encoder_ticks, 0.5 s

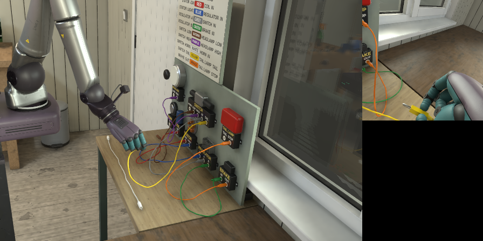R joints 61 27 15 139 14 -35 16, 347 -283 191, 39 -1 -92, 25 -96 11, 0, tips 18 35 107, 19 55 109, 6 45 63, -10 43 56, -22 42 51. Torso joints 755. Base. Camera -85 -1220 742, 49 78 -39, 86 -50 7
2744,2360,2222,3633,2206,1649,2233,0,18,35,107,19,55,109,6,45,63,-10,43,56,-22,42,51,755,0,0,2048

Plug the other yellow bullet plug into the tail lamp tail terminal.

2485,2414,2077,3383,2701,1752,1976,0,18,43,102,21,46,103,6,45,63,-10,43,56,-22,42,51,755,0,0,2048
